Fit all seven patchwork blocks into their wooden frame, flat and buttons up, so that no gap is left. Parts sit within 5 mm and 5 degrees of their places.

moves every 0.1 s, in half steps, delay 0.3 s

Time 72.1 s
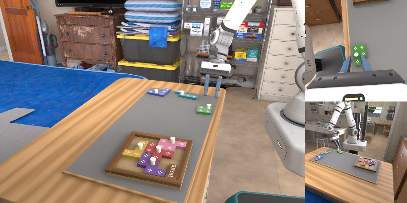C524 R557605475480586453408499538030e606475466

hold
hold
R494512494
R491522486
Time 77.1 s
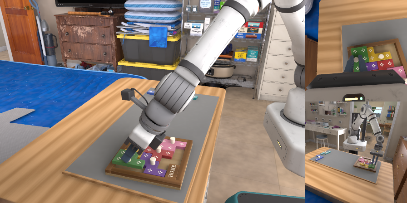C524 R482607383452586519538500593014e573496407

R504508501
R504510501
R502510499
R500510500
R500510500
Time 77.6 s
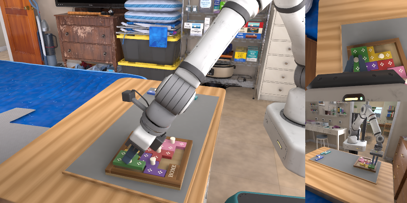C524 R483608383452586519538500593014e573496406

R500512500
R500512500
hold
hold
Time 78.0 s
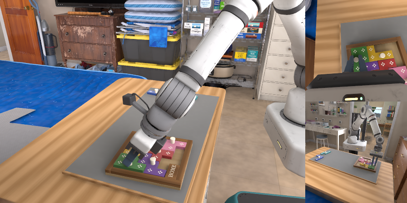C524 R483610383452586519538500593014e572497406

hold
R500500500500500500510
R500500500500500500508
hold
hold
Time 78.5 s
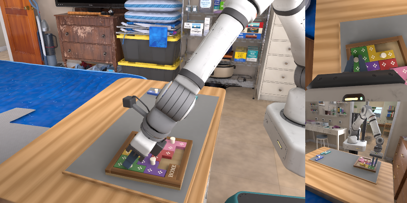C524 R483611383452586520538500593014e572498406

R502496499
R506478498
R511458500500500500508
R521448522500506500500
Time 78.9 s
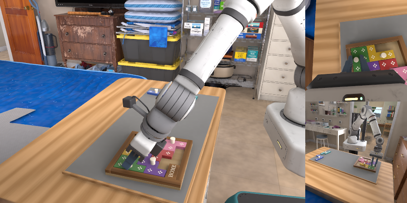C524 R483611383452586520538500593022e572498406

R528450549498514501500
R536464576497524499500
R541478596499528496500
R542488606501532496500
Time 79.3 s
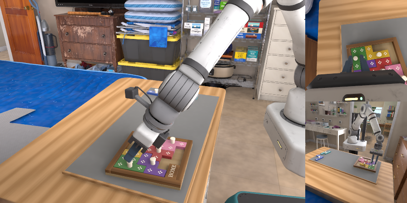C524 R485604385452585520539500592025e576493408

R541492608501534497500
R541496608501534497500
R542498610501534496500
R542498610499536498500
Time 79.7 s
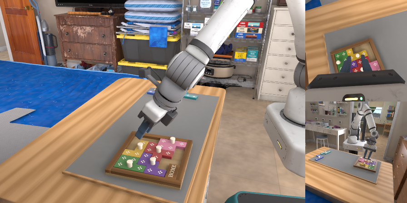C524 R493599403458586528556501583030e582486416

R541498608499538498500
R541500607501538497500
R541500607501538497500
R540500605502538499500
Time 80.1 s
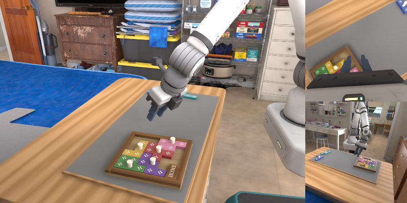C524 R502598426468587537575500566030e586482425

R541500602502538499500
R538504599502538499500
R537504597503538501500
R537502597503538501500
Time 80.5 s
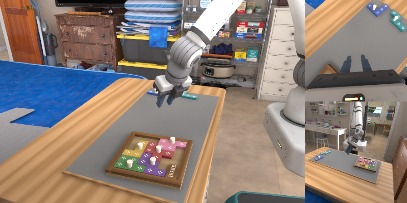C524 R512598451481587545592499540030e588479435

R538502595503538501500
R538504593503540501500
R537506591503540501500
R535508592503538503500
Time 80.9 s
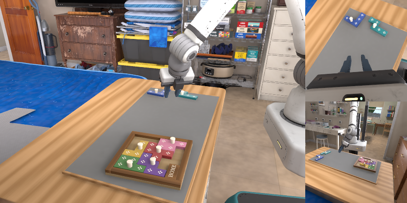C524 R519599469492587549599499517030e588479440

R535510592503536503500
R532516582502534499500
R528524571501528497500
R520532550501518497500
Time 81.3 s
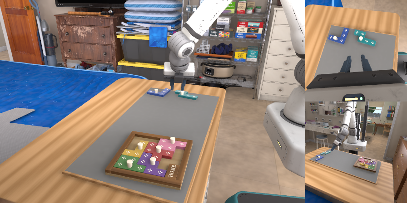C524 R528600491507586551599501485030e586481451

R513532531502508499500
R505520513
R501508504
hold
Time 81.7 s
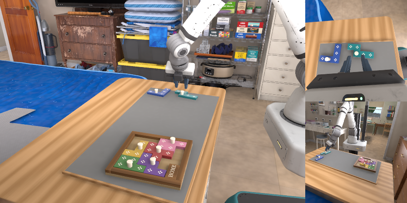C524 R533606504517586549595500468030e581485457

hold
R502512506
R505524513
R504528516
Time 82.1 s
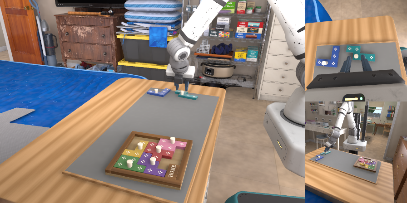C524 R533608506517585549595500468030e580485458

R502522512500500500470
R503512508
hold
hold
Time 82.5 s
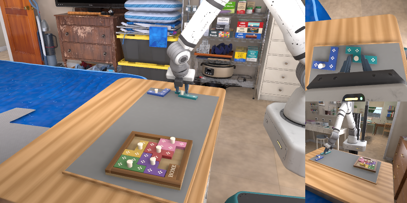C524 R534612508517585549595500468030e578487460

R500500500
hold
hold
hold
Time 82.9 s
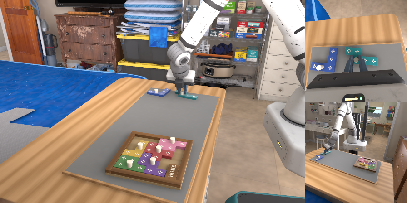C524 R534613509517585549595500468015e577488460

hold
R500478500
R499456498500498500500
R498438482501492504500
R493436462502482506500
R488448438501472504500
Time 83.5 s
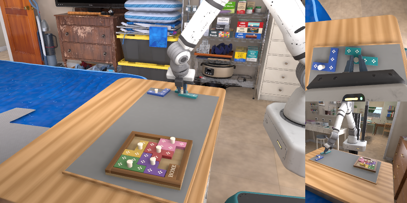C524 R534610509517585549595500468014e578487460

R485468423501464502500
R484482414500460500500
R485488412499460498500
R485492412497460499500
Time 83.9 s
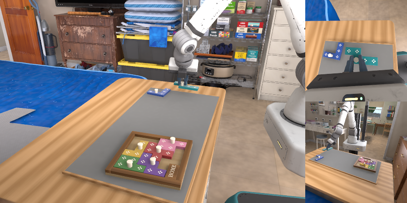C524 R532599499506585552598503483014e588480453

R483494412497462499500
R485496412499462498500
R485498412499460498500
R485498410499460498500
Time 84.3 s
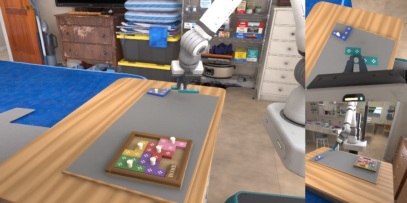C524 R529596481492585551599503512014e595476445

R485498410499460498500
R485500410499460498500
R485500410500460500500
R484498408498460501500
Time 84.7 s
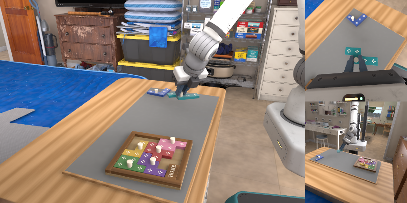C524 R525596459477585546590501543014e599474437

R485500405498462501500
R485500405500462500500
R484502404500460500500
R486502401500460500500
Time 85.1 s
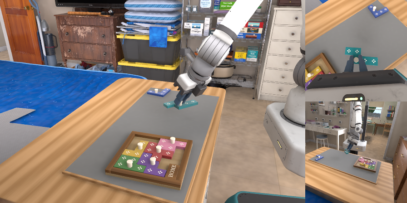C524 R522596443466586539576501564014e601474434

R485502399500460500500
R484504395498460501500
R485506395499460503500
R485508393501460502500
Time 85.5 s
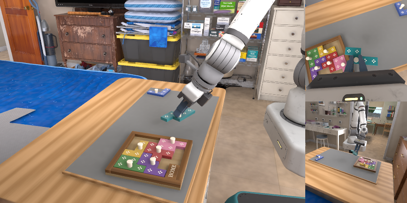C524 R519596422457585529555500583014e601474428

R485510395501462502500
R489522410500470500500
R493532434501478497500
R495538463501488497500
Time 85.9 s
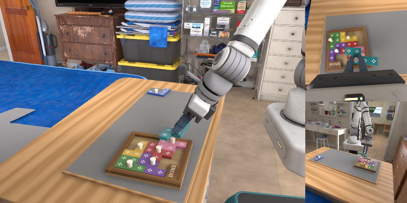C524 R515598400449585515529500596014e599476422

R498536488
R500522500
hold
hold
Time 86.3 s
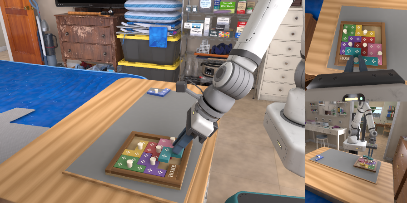C524 R514605388449585509516499599014e592481414

R501500502
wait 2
R498506501
R494510502
R494512502
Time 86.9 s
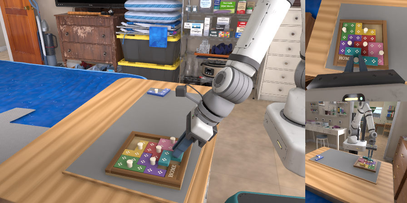C524 R514606388449585509516499599014e592481413

R498510501
R502510499
R502510499
R500512500
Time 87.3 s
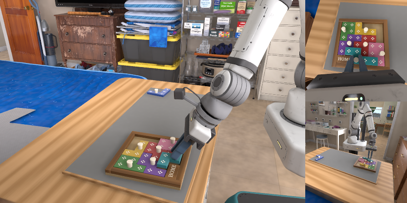C524 R513609388449585509516499599014e590483412

R500512500
hold
hold
R500502500500498500510
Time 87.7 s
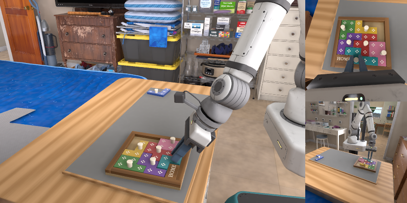C524 R513611388449585509516499599014e589483412

R500502500500498500508
hold
hold
R502496499
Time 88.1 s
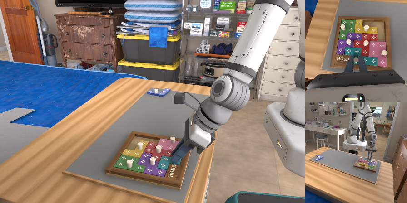C524 R513611388448585508515499599014e588484411

R506476500
R510456503498502501508
R508446529499510503500
R503448561499520504500
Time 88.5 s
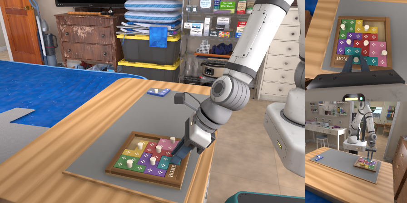C524 R514610388448585508515499599022e590483412

R494462589499530503500
R490478608500536500500
R488488615502540499500
R488492615504540499500
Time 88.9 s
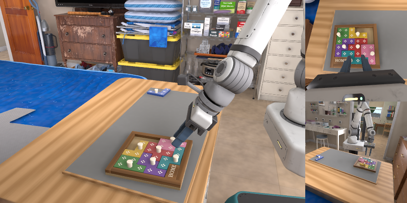C524 R514600399448584514528501596030e597478420

R489496612504540499500
R488498613502540499500
R489498610502540499500
R488498608502540499500
